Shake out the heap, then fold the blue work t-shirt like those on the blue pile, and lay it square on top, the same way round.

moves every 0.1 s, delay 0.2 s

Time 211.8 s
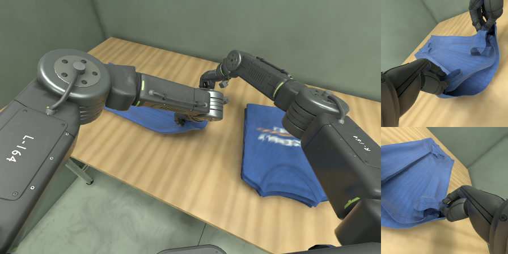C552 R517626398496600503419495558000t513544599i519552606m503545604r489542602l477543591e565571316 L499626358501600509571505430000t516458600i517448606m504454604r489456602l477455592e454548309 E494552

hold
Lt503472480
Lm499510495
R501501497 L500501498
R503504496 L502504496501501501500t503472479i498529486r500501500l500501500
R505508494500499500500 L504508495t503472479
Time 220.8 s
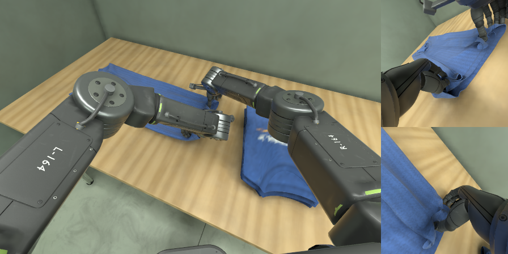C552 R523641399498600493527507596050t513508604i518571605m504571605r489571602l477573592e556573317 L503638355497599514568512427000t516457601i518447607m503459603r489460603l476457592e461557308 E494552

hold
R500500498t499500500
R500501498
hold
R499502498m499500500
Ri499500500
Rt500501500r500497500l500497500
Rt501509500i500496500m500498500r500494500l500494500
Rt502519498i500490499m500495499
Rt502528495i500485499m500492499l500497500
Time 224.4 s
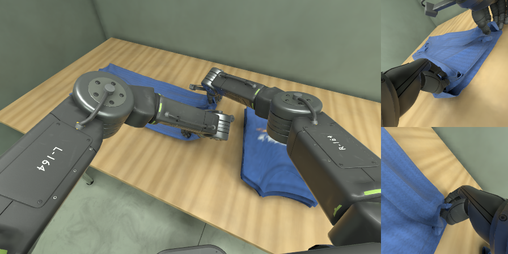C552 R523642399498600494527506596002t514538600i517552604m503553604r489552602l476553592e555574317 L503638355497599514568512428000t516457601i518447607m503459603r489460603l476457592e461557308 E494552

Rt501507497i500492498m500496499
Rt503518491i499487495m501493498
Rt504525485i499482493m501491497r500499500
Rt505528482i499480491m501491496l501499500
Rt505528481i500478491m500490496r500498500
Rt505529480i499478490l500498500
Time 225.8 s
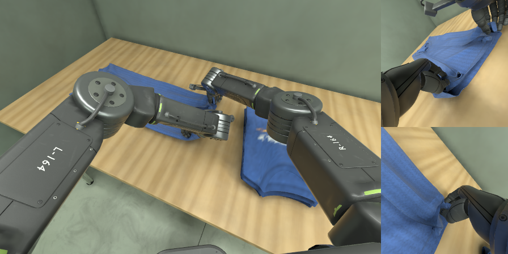C552 R523642399498600494527506596000t514539601i518551605m504548604r489545603l477547592e555574317 L503638355497599514568512427000t516457601i518447607m503459603r489460603l476457592e461557308 E494552

R500489499500501500500 L498491501499499499500
R499483500t505529479m500490495l500499500 L497488501
R497479501501500499500i499475488 L496485501499498499500e496489501
R496477501502500499500 L494483501499498499500e494486501
R495476502503499499500m500491496 L492482502498498498500e493486502
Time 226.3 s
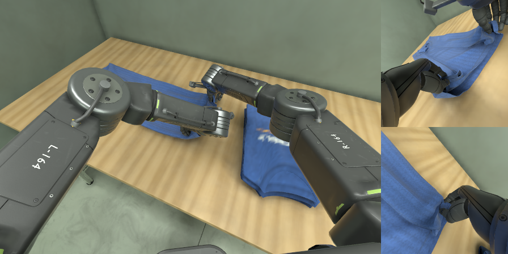C552 R523638399498600494528506596000t514540601i517552605m504547603r489544603l477546592e557573317 L503635355498599513568511428000t516457601i518447607m503459603r489460603l476457592e460556308 E494552

R494476503503498499500 L491481503498498498500e490486501
R493478504503498499500 L491482503497498498500e490488501
R492480505503498499500t505529479i499474488r500499500 L491483502498498498500e491489501
R493484504 L492485502498498498500
R494487503m501492496 L493488502
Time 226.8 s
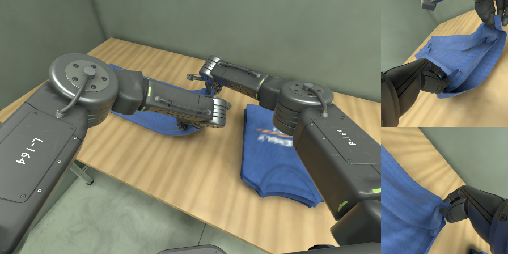C552 R521629402500600498526502597000t514540601i517552605m503545603r489544603l477546592e557568318 L500628357500600510571507430000t516457601i518447607m503459603r489460603l476457592e456549309 E494552

R496492501501499500500l500499500 L496493501
R498495500t505530479
L499498499
hold
Ri499473487r500499500
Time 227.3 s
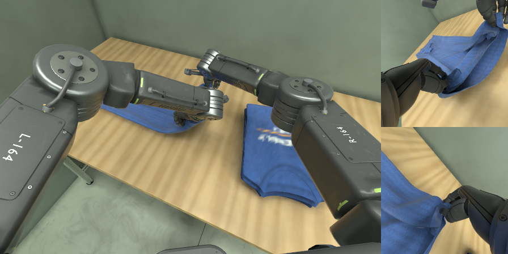C552 R519625403500600499524501597000t514540601i517552606m504545603r489544603l477545592e556566318 L498625358501600509572505431000t516457601i518447607m503459603r489460603l476457592e454547309 E494552

Rt505530478m500491495l500499500
hold
R499497499 L499497499
R498493499500499500500i499472487m501491496 L498493500499500499500
R496486501500497500500 L496487500
R494480502501495500500 L494482501498500498500
R492474503501494500500t505531478r500499500 L492477502498500498500
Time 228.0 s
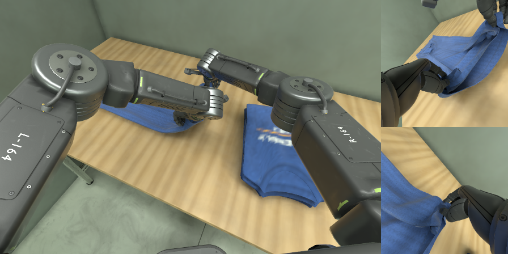C552 R519624403500600499524501597000t514541601i517552606m503544603r489543603l476544592e556566318 L498623358501600508572505431000t516457601i518447607m503459603r489460603l476457592e452545309 E494552

R490470504501493500500 L490472504497500497500e487480498
R489467505501492500500l500499500 L489469505497501497500e489473496
R488467505500491500500t505531477i498471486 L488468505496502496500e489470495
R488468505500490500500 L487469506496502496500e490469493
R488470505500490500500i498471486m501491495 L487470506496502496500e489473493
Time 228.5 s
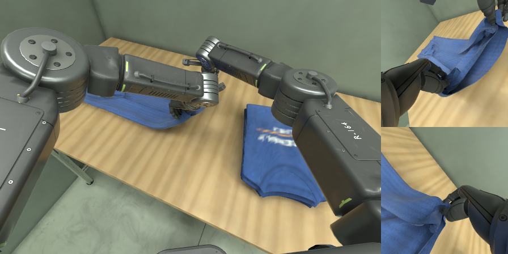C552 R516615405500600500516500599000t514541601i517552606m503544604r489542603l476544592e555562319 L495615359504600505572501430000t516457601i518447607m503459603r489460603l476457592e448539308 E494552

R489474504501491500500r500499500 L488474506497502497500
R491480503501493500500t505532477 L491479504498502498500
R494486501501495500500 L493486502
R496492500 L496492500499501499500
R499496499i497470485l500499500
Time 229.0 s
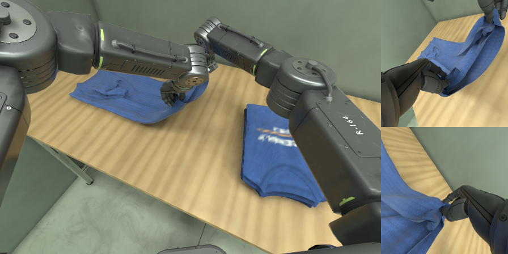C552 R511603408500600500502500600000t514541601i518552606m502542603r489541603l476543592e551556320 L490603362510600500569494428000t516457601i518447607m503459603r489460603l476457592e443528306 E494552

R500498498500500500500t505532476r500499500
L500500499
L500500499
hold
hold
R501500498
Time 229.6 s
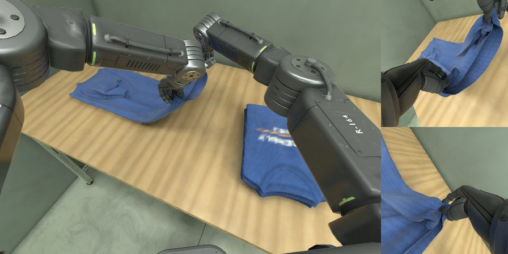C552 R510602408500600500500500600000t515541602i519552607m502541603r489540603l476542592e550556320 L490602362510599499569492428000t516457601i518447607m503459603r489460603l476457592e442528305 E494552

hold
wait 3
B502503500
B506510500
R499499498 B511518500
B515526500
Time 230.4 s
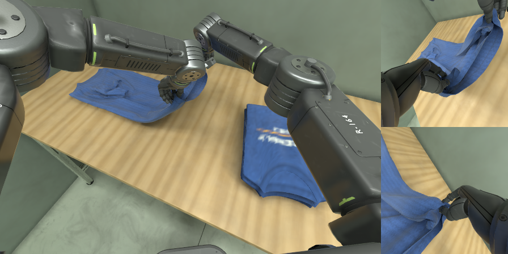C552 R510602408500600500500500600000t515541602i519552607m502541603r489540603l476542592e550556320 L490602362510599499569493428000t516457601i518447607m503459603r489460603l476457592e442528306 E494552

B520534500
B524541500
B528546501
B531551501
R500499498 B533556501
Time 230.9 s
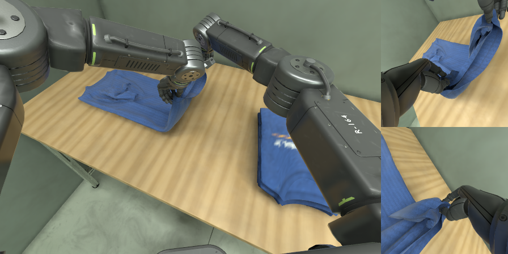C552 R510602408500600500500500600000t515541602i519552607m502541603r489540603l476542592e547556321 L489602362510599499569493428000t516457601i518447607m503459603r489460602l476457592e439528307 E494552

B535560500
B537562500
B538563500
B538564501
B538563501
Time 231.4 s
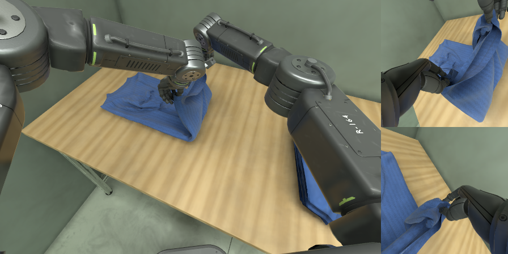C552 R510602408500600500500500600000t515541602i519552607m502541603r489540603l476542592e547556321 L490602362510599499569493428000t516457601i518447607m503459603r489460602l476457592e439528307 E494552

B537562501
B535559500
B532555500
B530549500
R502498497500500500500 B526544501
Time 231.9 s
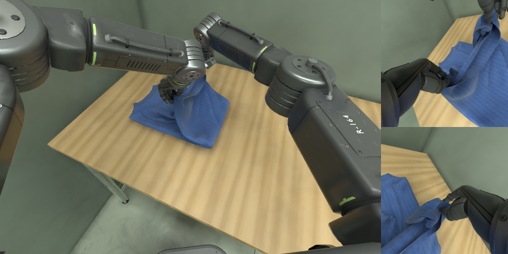C552 R511602408500600500500500600000t515541602i519552607m502541603r489540603l476542592e551556319 L490602362510599499569492428000t516457601i518447607m503459603r489460602l476457592e443528305 E494552

B523538501
B518531500
B514523500
B509516500
hold
